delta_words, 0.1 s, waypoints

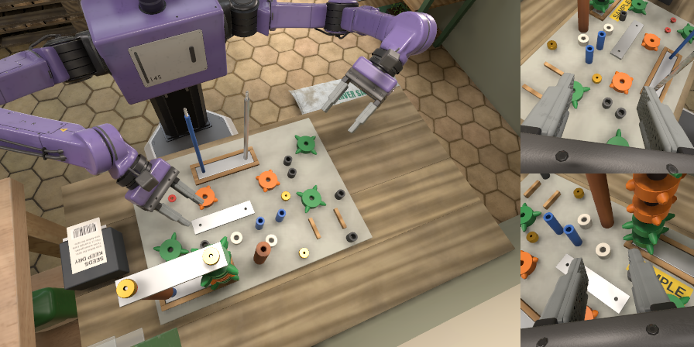R -115 596 173, 68 65 -34, -44 0 -90, 43. L 210 522 372, -56 61 -56, -71 0 71, 66. Base. Camera 786, 5 91 40, 100 -6 0

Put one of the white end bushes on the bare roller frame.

R right 70 down 70 near 10 ccw 1 L left 10 down 100 near 60 tipaway 1 cw 13 tipright 1 B501500500
